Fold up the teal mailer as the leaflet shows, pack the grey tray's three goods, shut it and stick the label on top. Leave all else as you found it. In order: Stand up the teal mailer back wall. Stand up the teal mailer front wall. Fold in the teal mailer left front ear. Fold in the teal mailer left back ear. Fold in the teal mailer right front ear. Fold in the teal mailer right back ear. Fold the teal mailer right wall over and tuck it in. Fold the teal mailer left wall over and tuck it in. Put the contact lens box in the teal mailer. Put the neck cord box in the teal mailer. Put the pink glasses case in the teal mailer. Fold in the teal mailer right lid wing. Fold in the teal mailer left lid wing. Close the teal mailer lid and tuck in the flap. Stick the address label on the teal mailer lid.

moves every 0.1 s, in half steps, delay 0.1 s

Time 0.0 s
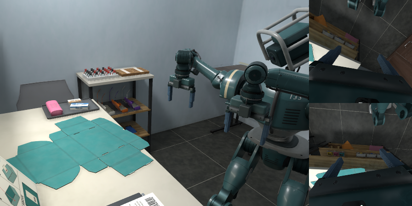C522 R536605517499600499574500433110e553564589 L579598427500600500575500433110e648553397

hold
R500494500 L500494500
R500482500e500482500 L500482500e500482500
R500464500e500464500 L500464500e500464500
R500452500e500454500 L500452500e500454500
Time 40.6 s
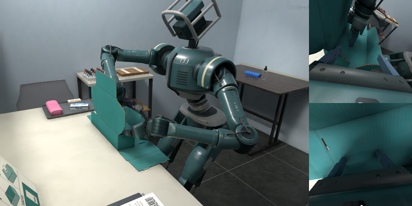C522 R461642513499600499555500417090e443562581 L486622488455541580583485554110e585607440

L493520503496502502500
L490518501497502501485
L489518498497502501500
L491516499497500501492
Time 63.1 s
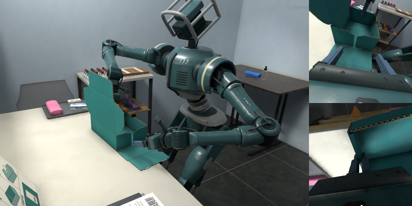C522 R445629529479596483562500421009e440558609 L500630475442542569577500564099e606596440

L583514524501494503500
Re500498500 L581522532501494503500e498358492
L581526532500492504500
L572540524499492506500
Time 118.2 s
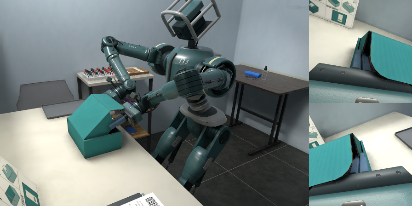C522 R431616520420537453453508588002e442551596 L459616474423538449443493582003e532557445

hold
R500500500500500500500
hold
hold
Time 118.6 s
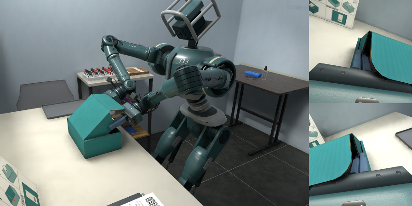C522 R431616520420538452452508587002e442550596 L460616473423538449443493582003e532555446

hold
R500500500500500500500
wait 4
R496500502500502500512
R493502503500504500526
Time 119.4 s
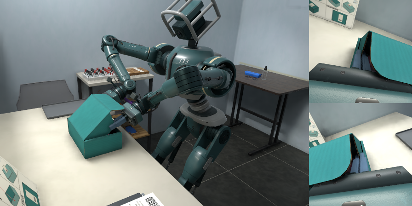C522 R431616520420538453452507587008e442550596 L460616473423538449442493581002e532555445

hold
R501500503
R514492508504498498500
R526484515506498494500
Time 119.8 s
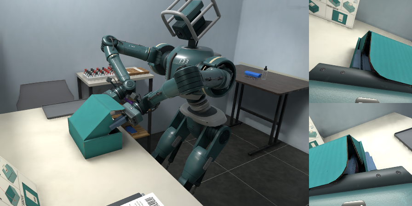C522 R431616520420538454453507588028e442551596 L460616473423538449442493581002e533556445

R533480519507498492500e507474511
R529480522509496493504
R506480529520482498500e507474562
R485480537531466502509e507488621
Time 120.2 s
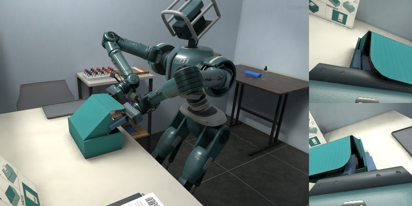C522 R436611525424545453447501585032e443544603 L460616473423538449443492581002e533556445

R472478544539456505500e516504649
R472476544541454506505e526516644
R473474537539454505500e533516624
R477474531538454499511e535510593
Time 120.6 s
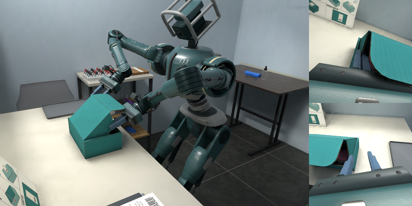C522 R430606534439557445424477561042e448547632 L460616473423538449442493581002e533556445

R484468511536456491500e527494553
R495460492531458483514e515486518
R500454484531458479500e501488494
R502454485533458476514e492486474
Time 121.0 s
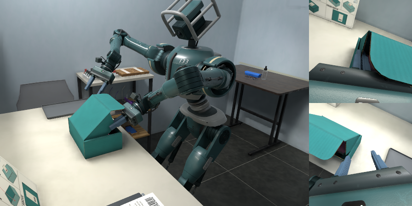C522 R428599535459573445409474533065e451545639 L460616473423538449442492581002e533556445

R502452485534456474500
R505454484534454474510
R515464471530456473500
R523482453525460470505
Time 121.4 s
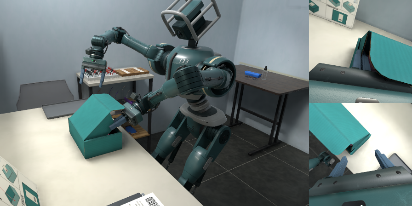C522 R428589532489590457401487498084e449541631 L460616473423538449442493581002e533556445

R534500432521462468500
R542514418518464466506
R546520411517466468500
R543520412517468468505
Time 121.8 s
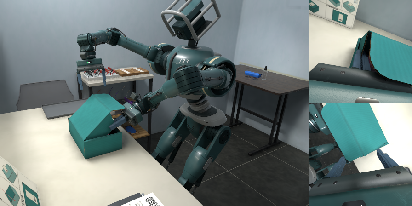C522 R437590515524594475407516468095e444542601 L460616473423538449442493581002e533556445

R541518415516468470500
R536516419515470471500
R529522440510478480500
R516534470
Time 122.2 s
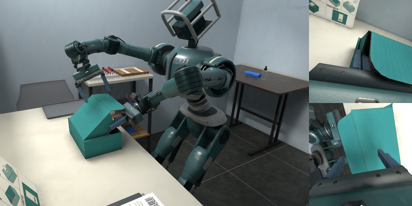C522 R446594499547588493421538452100e449550572 L460616473423538449442492581002e533556445

R503542495497500501500
R498544503e492508514
R499534502498500503500e495504509
R500516500
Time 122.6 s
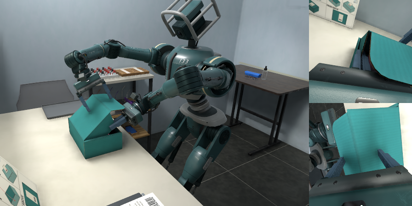C522 R446602498546588492421537451099e448553573 L460616473423538449442493581002e533556445

hold
hold
hold
L500498500500500500512
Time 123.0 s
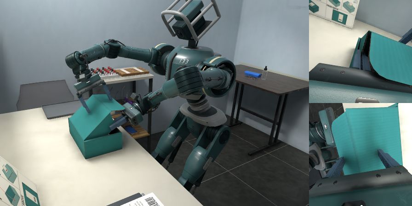C522 R446602498545589491421535451099e448553573 L460616473423538449442492581002e533556445

L501498498500500500526
L501500498500502500500
L503498499498502499500
L512492507500502496500
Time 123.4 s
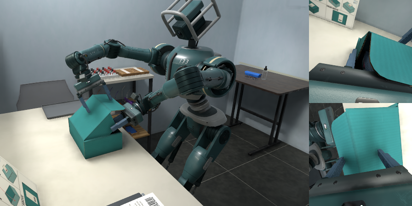C522 R446602498545589491421535451099e448553573 L460616473422537449443493582028e533556445

L524486514504502493500
L533480519505502491500e514476497
L533478515504504486495e522468494
L528482491501518463500e561444480
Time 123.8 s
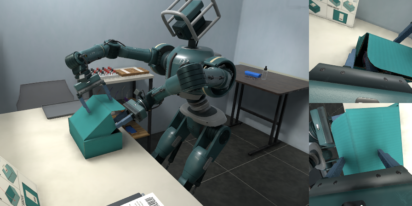C522 R446602498546589492421536451099e448553573 L465613476424542451444495583028e535553445

L525484466499532443496e598426472
L524482456499540434500
L520482458500544437495
L511488467502550454500
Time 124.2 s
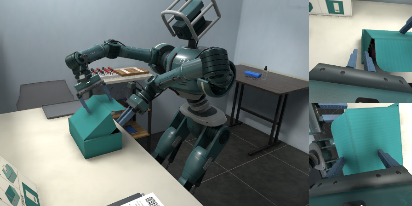C522 R446603498545589492421536451100e448553573 L471609470437570467466513593016e551540441

L500498472505558473500
L498506473507560484496
L495504474507558488500e544534477
L495504476507556488500e530554473
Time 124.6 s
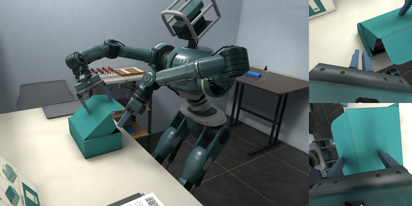C522 R446603498545589491421536451100e448553573 L471609463444583497513512598011e567540437

L492508482512558495497e522574471
L486514489521560512500e525594470
L480516495529558526500e522606476
L476518497533554534500e512604484
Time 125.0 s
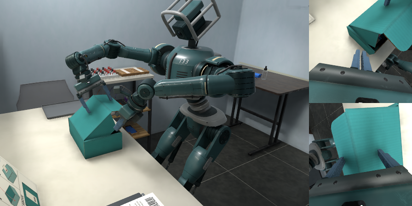C522 R446603498545589491421535451100e448553573 L468611460445577531551502586006e572558431

L474518501539550537494
L473516507543548542500
L473516514548544545500
L472516523556536547500
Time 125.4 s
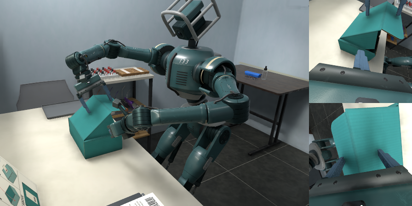C522 R446603498545589491421536451100e448553573 L463614460444551565575498566000e569573430

L473514530558528544500
L476512532539516528500
L482510531516506512500
L488512523
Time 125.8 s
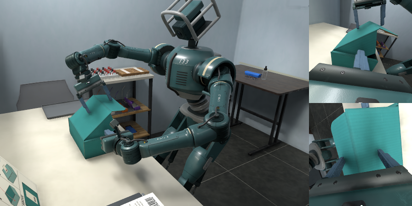C522 R446603498545589491421536451100e448553573 L457617466448512585585500552000e557594436

L493522516
L495528509
L498528503
L500522500
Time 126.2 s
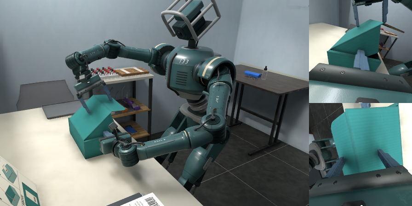C522 R446603498545589491421536451100e448553573 L456621469448511585585500552000e556596437

hold
hold
R500510500495500509495
R500516500489500519491
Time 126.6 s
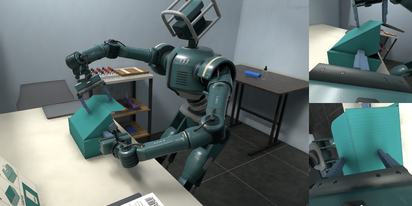C522 R446603498544589491420535451100e448553573 L456621469448509585585501552000e555597438

R502520501486500524500
R502520501486502524494
R498518499486500524500
R497518498486500524492
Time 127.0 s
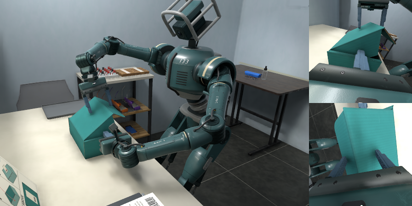C522 R447607499526594480415512448085e445549583 L456621469448509585585501552000e555597438

R495516497486500524500
R495516497486500524490
R490516497486500524500
R489516496486500524487
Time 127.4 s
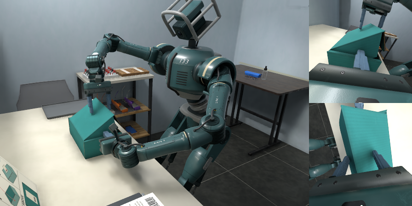C522 R446610498509595469415491448069e444546589 L456621469448509585585501552000e555597438

R487514495485500526500
R488514493486500524500e506478510
R491510495491500515500
R495510497496500511500
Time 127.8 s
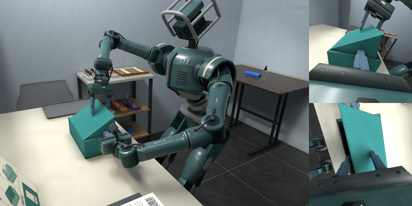C522 R445612497495592460418474450058e445544591 L456621469448510585585501552000e555597438

R496516500495500513500
R499522502493500516503
R501526503490500517500
R502526504491500515500
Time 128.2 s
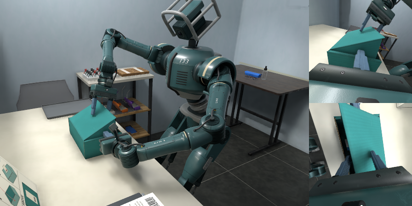C522 R445615498485588455421462451062e446541592 L456621469448509585585501552000e555597438

R502518501494500510497
hold
hold
R498506499503502499490
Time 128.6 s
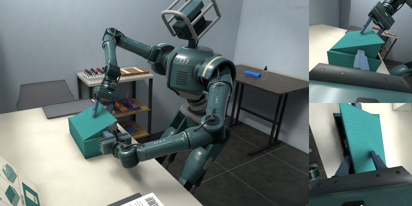C522 R446617498481585451423456453061e446540592 L456621469448509585585501552000e555597438

hold
R500506500501500498507
hold
hold
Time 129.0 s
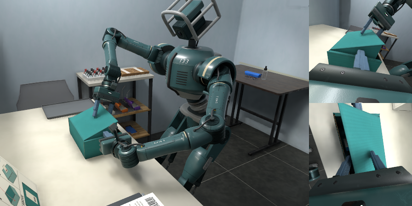C522 R446617498481585451423456453061e446540592 L456621469448509585585501552000e555597438

hold
R497502501507502492508 L506498494
R502502504512502484516 L508476486
R507500504513500478500 L516466470e518470485
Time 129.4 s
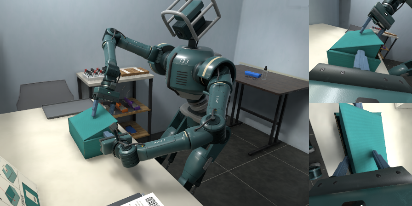C522 R446617498484588454421461452074e446540592 L457620468448511585585500552000e556596438

R510498506513500478508 L525470459e520472486
R513500505513500478500 L529478452
R511500504512500479500 L526480453503498495510
R510508506512500479500 L514482464519490472508
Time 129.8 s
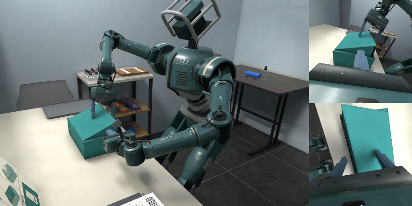C522 R448616499498593462417478449086e445543592 L462614459448512585585500552000e560591435

R509514505511500481500 L502484478539482446512
R507520504510500483500 L493486484549478434500
R505520503509500485500 L490486485551476430512
R505520503509500489500 L490486485551476430500e517474491
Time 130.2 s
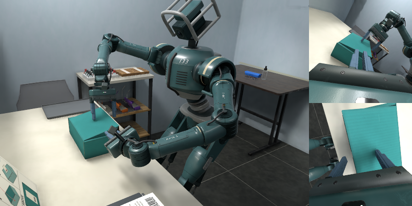C522 R450619500510595469415492448085e444547590 L462610454441509580569455556017e564589433

R503518502507500492500 L493488484551476430505e515468490
R503518502504500493500 L494488483551476430500
R502518501504500493500 L493488484551476430507
R502518501 L493488484551476430500
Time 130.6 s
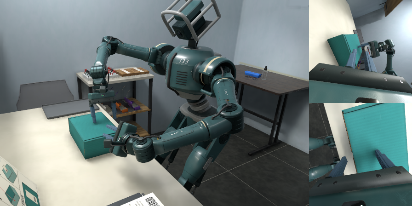C522 R450622501515595473415499448085e443551588 L461607451432513572519408534031e568581431

R502518501 L492490486548478435500
L496496491531486460500
L498500496512494484500
R502516501
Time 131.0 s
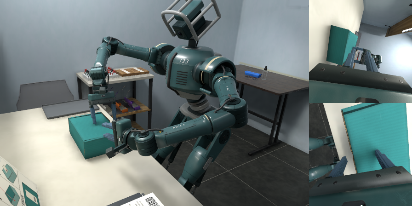C522 R450622501515595472415498448085e443551588 L460606449429517568488401512031e569578431

L498502499
R502512501 L504502493499498502500
R502494501 L531502467500482500500
R499474502502500497487 L563502437500464500500
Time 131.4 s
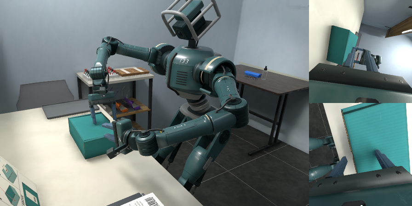C522 R450622501515595473415498448085e443551588 L461606448427517566487401512031e570577431

R484464500496500495500 L580500420500456500500
R468468499492500493474 L583496419500456500500
R453480500491500492500 L580500420500456500500
R452482499488500493478 L580500420500456500500
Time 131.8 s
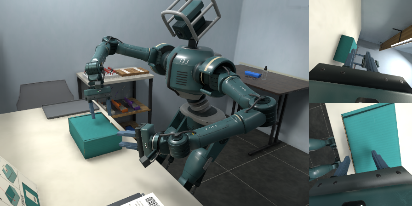C522 R445616501518594470415500448061e443551590 L478606432410517540484402507031e592576432

R452480499488500493500e495512516 L583502419500456500500
R452480499488500493480e497508510 L586504418498454499500
R452482499488500493500e496514507 L586510418500454500500
R452482499488500493480 L585516420500456500500
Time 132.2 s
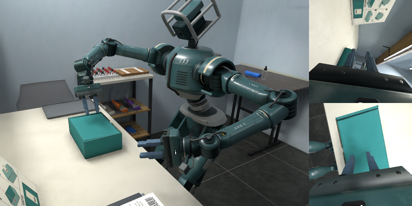C522 R435612500524590462415500448030e441554593 L496606415402518509482402502031e612572438

R451482501488500493500 L583520419500456500500
R453482500488500493480e497514501 L586522418500456500500e548498533
R452480499488500493500e499516497 L587520419499456502500e548508533
R456482499489500496500 L583516424499458502500e538514534
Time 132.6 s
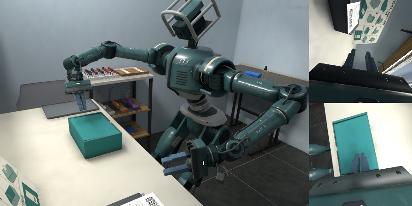C522 R425608501528584454415500448002e441558594 L514611398404517477483402496031e624569446

R472490500 L552514452500474500500e525512524
R488496500498500499500 L520504482e509506508
R498500499 L502500497500498500500
hold
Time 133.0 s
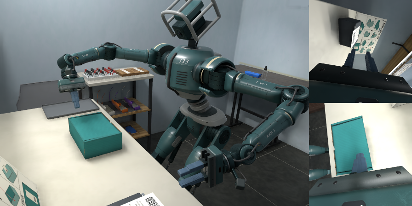C522 R420606500530582451415500447000e440560592 L524613390409517463484401493031e629571450

hold
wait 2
L499498502
hold
hold
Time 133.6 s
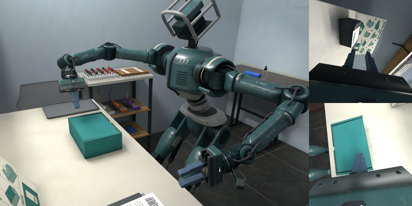C522 R420606500530582451415500447000e440560592 L524613390409517462484401493031e629572450

hold
L486520492
L476542486500502500500
L469554482
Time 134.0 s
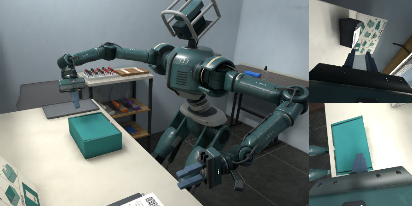C522 R420606500530582451415500447000e441560592 L521617389409517463484401493031e626573447

L471550483
L471532483
L469514482
L469504482
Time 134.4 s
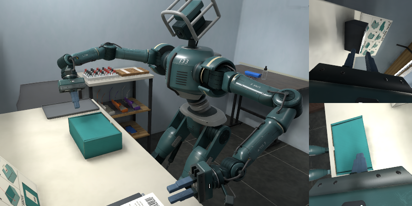C522 R420606500530582451415500447000e441560592 L515624385409517463484401494031e616573441

L469502482
L469502482
L469500482
L481500489
